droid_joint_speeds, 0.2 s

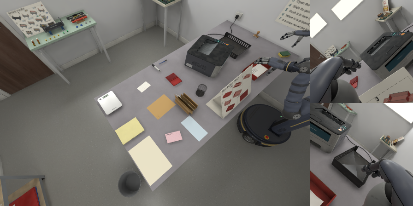R joints 26 51 -20 140 39 -83 45, 469 -200 274, 24 14 -96, 96 14 26, 96, tips 15 -13 123, 21 105 125, 4 106 125, -13 106 122, -28 104 102. L joints 16 47 24 132 54 -90 13, 475 370 361, 38 -4 -93, -92 9 -38, 96, tips 15 13 123, 21 -106 124, 4 -106 125, -13 -107 122, -28 -104 102. Torso joints 712. Base. Camera 475 1381 1084, 38 -30 -87, -67 -74 -4

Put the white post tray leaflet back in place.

[0.00, 0.00, 0.00, 0.00, 0.00, 0.00, 0.00, 0.00, 0.000, 0.000, 0.000, 0.000, 0.000, 0.000, 0.000, 0.000, 0.000, 0.000, 0.000, 0.000, 0.000, 0.000, 0.000, 0.13, 0.01, -0.32, 0.40, -0.23, -0.18, 0.49, 0.00, 0.000, 0.000, 0.000, 0.000, 0.000, 0.000, 0.000, 0.000, 0.000, 0.000, 0.000, 0.000, 0.000, 0.000, 0.000, 0.000, 0.000, 0.000, 0.00]
